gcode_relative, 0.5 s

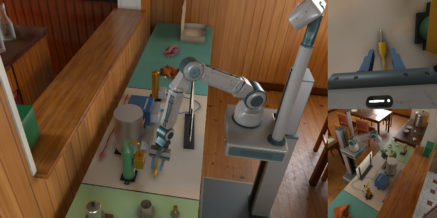R 517 250 785, 16 21 -96, 99 0 16, 36. Base. Camera 332 1399 2045, 11 -80 -60, -99 -15 3

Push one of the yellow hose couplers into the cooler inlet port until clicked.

G91 G1 X1.0 Y-0.3 Z-19.6
